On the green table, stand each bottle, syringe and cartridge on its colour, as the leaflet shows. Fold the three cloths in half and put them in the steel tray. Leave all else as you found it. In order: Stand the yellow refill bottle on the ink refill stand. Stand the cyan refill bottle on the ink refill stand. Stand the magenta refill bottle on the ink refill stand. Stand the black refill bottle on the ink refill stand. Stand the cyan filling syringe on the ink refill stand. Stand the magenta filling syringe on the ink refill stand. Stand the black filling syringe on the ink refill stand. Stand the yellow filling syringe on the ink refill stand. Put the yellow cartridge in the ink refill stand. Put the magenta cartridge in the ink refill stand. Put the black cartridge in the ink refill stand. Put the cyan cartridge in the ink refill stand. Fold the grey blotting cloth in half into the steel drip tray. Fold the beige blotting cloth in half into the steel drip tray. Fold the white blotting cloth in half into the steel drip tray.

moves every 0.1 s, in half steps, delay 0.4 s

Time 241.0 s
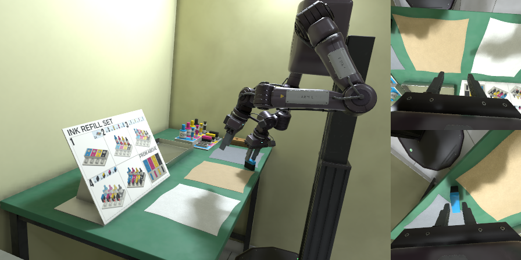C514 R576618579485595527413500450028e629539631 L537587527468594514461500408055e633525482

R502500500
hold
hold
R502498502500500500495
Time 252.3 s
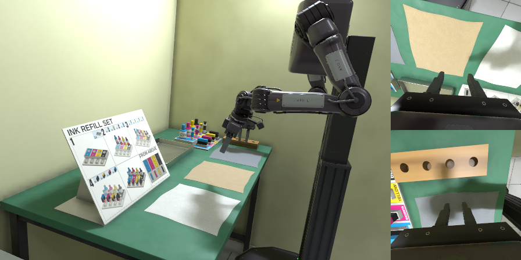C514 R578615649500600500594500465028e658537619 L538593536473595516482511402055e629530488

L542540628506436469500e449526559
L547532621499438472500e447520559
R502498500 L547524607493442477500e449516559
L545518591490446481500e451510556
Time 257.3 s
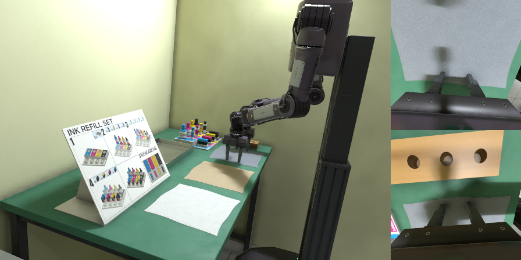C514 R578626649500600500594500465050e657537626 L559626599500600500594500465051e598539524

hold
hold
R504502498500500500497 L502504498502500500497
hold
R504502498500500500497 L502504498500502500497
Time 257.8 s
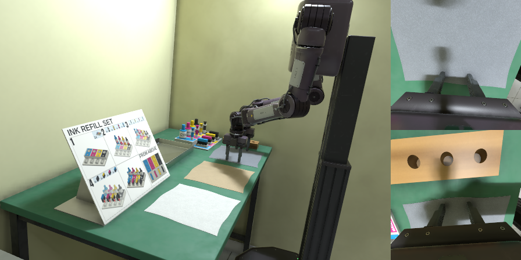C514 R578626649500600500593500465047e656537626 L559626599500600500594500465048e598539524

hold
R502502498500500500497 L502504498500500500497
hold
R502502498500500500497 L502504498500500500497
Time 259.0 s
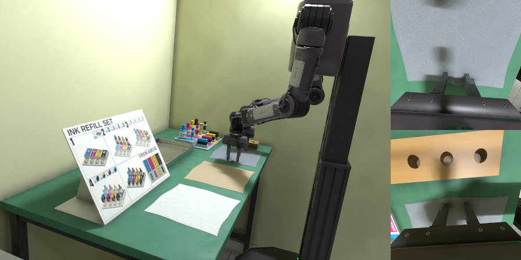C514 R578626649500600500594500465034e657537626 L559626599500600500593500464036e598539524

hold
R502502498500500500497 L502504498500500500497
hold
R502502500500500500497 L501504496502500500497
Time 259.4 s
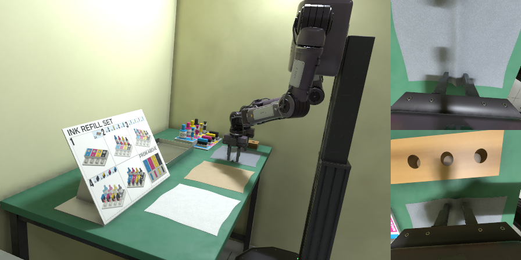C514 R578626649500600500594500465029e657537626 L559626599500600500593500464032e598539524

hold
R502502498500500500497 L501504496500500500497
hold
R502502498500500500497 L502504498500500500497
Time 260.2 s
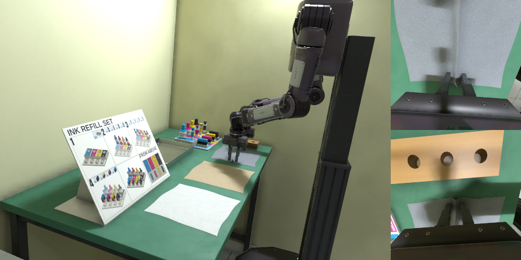C514 R578626649500600500594500465020e657537626 L559626599500600500593500464023e598539524

hold
R500502498500500500497 L501504496500500500497
hold
R502502498500500500497 L502504498500500500497
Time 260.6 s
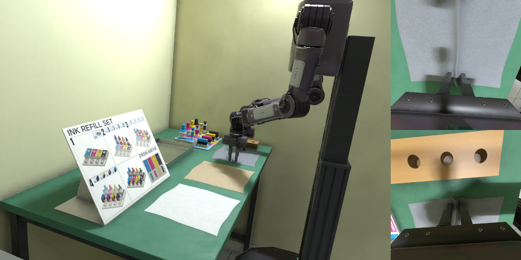C514 R578626649500600500594500465015e657537626 L559626599500600500593500464019e598539524

hold
R502502498500500500497 L501504496500500500497
hold
R502502498500500500497 L501504496500500500497
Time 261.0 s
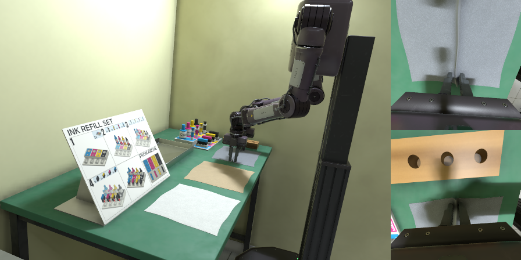C514 R578626649500600500594500465010e657537626 L559626599500600500593500464015e598539524

hold
L502504498500500500497
hold
L502504498500500500497
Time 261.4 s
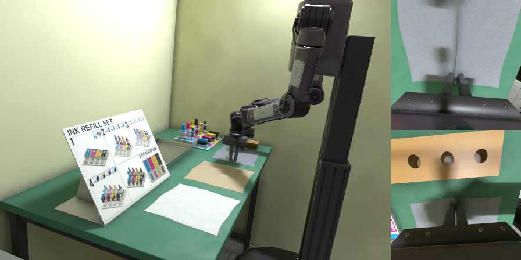C514 R578626649500600500594500465003e657537626 L559626599500600500593500464010e598539524

R502502498498500500507
hold
hold
hold
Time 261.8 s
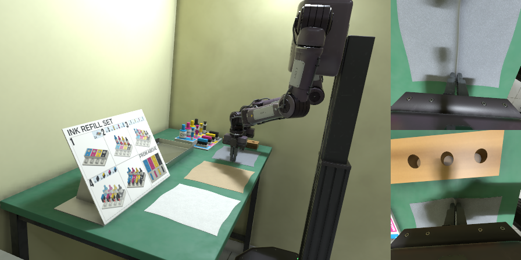C514 R578626649500600500594500465003e657537626 L559626599500600500594500465002e598539524

L501504496500500500507
hold
hold
R502502498500500500492 L502504498500500500492
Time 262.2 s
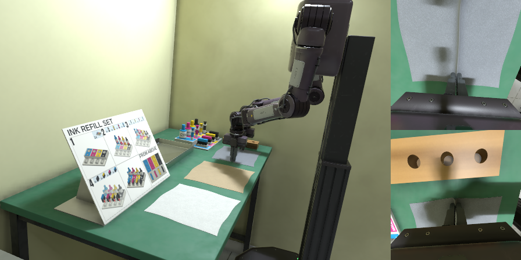C514 R578626649500600500594500465003e657537625 L559626599500600500594500465002e598539524

hold
R502500498 L501502496
R502496498 L501498496
R502490500500502500500 L502492498
R502482500502502500500 L502484498
R500474498 L501476496502502500500
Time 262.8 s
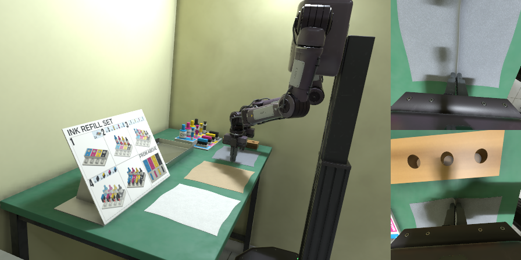C514 R578626649500600500594500465003e657537625 L559626599500600500594500465003e598539524

R500470498502500502500 L500468498
R500464498502500504500 L500462498500500502500
R500458500503500506500 L498460500501500506500
R500456500 L498458498503500506500
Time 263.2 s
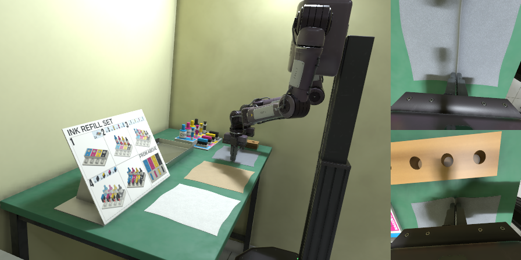C514 R578623649500600500593500464002e658537624 L559624599500600500593500464002e599540523

R500456498500500504500 L498456498503500506500
R496454499503500506500 L498454498501500506500
R496456499503500506500 L496454497501500506500
R493456495503500510500 L491456495503500508500
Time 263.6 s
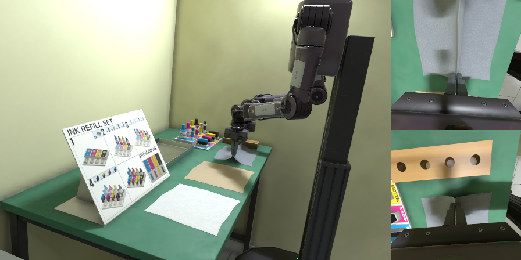C514 R578615649497600502593503464002e660536621 L559615599497600501593503464002e599540519

R487456490505502511500 L487458490505500511500
R480456484508500515500 L480458484506500515500
R473458481508500519500 L471458479506500519500
R469458478507500521500 L467458476509500521500
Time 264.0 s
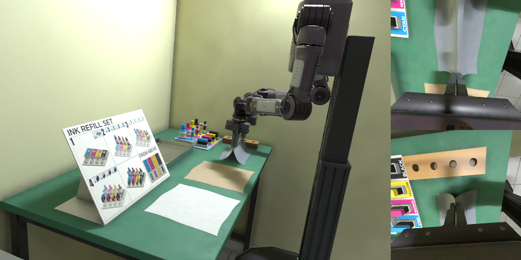C514 R577605649493600503593508464002e662535616 L558605599493600503593508464002e596540515

R467458478507500521500 L469460476508500519500
R471462477506500519500 L471462477506500517500
R477468481506500515500 L475468481506500517500e457484459
R484478486505500511500 L482478486506500513500e466486468
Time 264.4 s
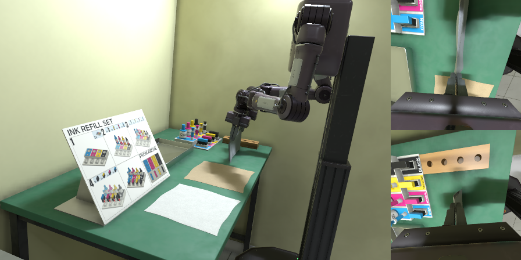C514 R571596645480598508591521465002e669532622 L552596596480598508591521465002e590539505

R491486491503502508500 L489486491e482492484
R496492497 L496492497500500502500e493498495
R500496498500500502500 Le498500500
hold
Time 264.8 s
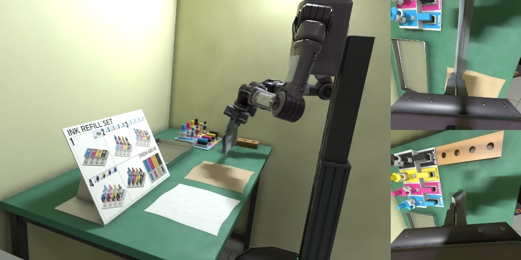C514 R565588641468594513587535466002e673528635 L546588592467594513587535466002e582536496

hold
hold
hold
R502500500
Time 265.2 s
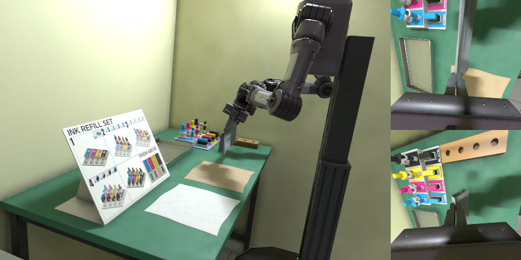C514 R564587641465593514586537466002e673528637 L545587591466593514587537466002e581536495

hold
L502500498500500502500
hold
L502498498
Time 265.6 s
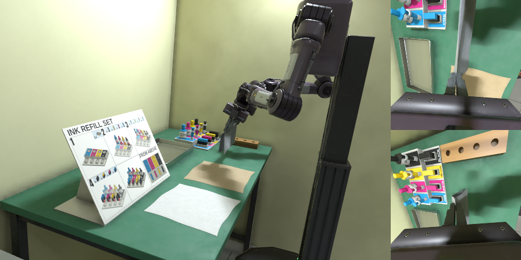C514 R564587641465593514586537466002e673528637 L545587591466593514587537466002e581536495

L502498498
hold
hold
hold
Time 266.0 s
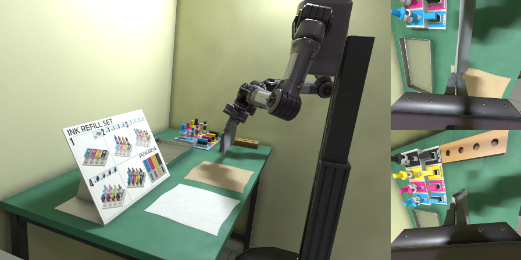C514 R564587641465593514586537466002e673528637 L545587591465593514586537466002e580535495

B500501500
B504507498
B511519496
B518532493
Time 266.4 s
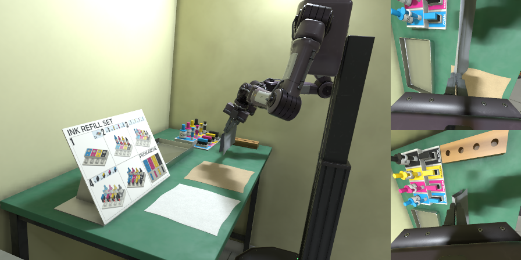C514 R564587641465593514586537466002e673528637 L545587591465593514587537466002e580535495

B523542491
B526547490
B527549490
B526546490
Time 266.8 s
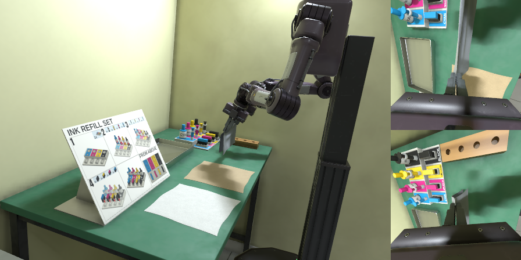C514 R562587638465593513586537465002e667528631 L542587589465593513586537465002e573535490

B522538491
B515527494
B508514497
hold
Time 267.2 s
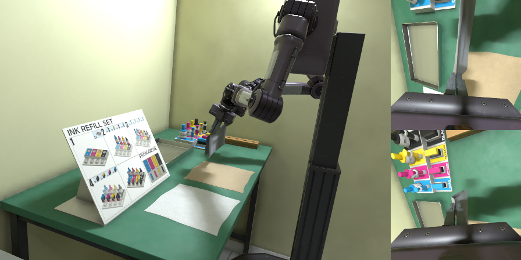C514 R544587622466593515585537463002e651528613 L523587574466593515585537463002e553535476

hold
hold
hold
hold
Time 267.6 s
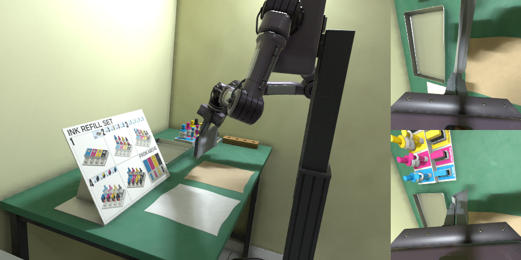C514 R537587616467593516584537461002e646528607 L515587568467593516585537462002e544535471

hold
hold
hold
hold
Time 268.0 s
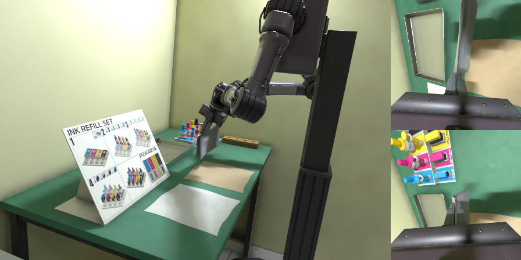C514 R538587617466593515584537461002e646528607 L516587569466593515584537462002e545535471

hold
hold
hold
hold
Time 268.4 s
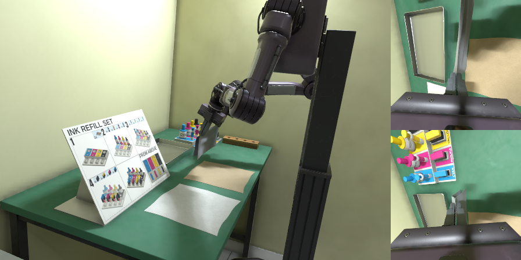C514 R537587617466593516584537461002e646528607 L516587569466593516585537462002e545535471

hold
hold
hold
hold
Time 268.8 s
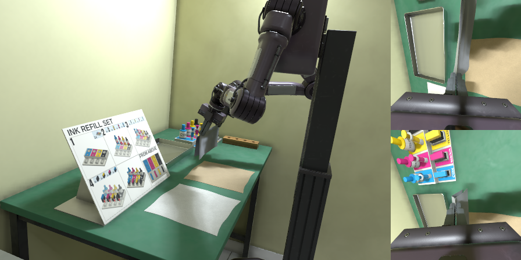C514 R537587617466593515584537461002e646528607 L516587569466593516585537462002e545535471

hold
hold
hold
hold
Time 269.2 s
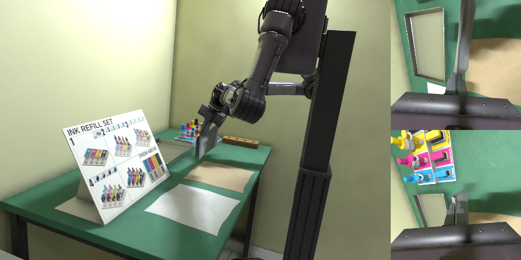C514 R537587617466593515584537461002e646528607 L516587569466593516585537462002e545535471

hold
hold
hold
hold
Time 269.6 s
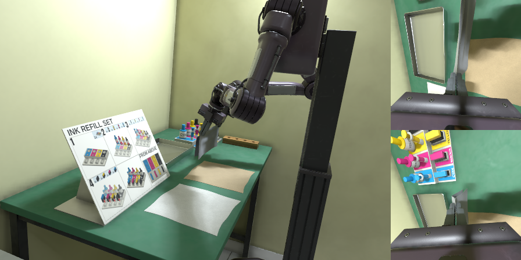C514 R537587617466593515584537461002e646528607 L516587569466593516585537462002e545535471

R494498497 L496500497
R487498496 L487498496500500502500
R475498495502498502500 L477498493500498504500
R465498492502498504500 L465498490502498504500
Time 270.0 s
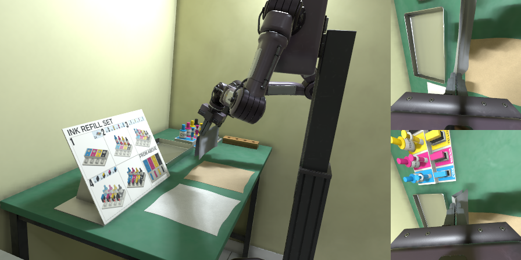C514 R537587617466593515584537461002e646528607 L516587569466593516585537462002e545535471

R453498492503498506500 L454498489502498504500
R442496489503496508500 L446498486503496506500
R438496489503496508500 L440496485503496508500
R436498490501496506500 L438496485503496508500
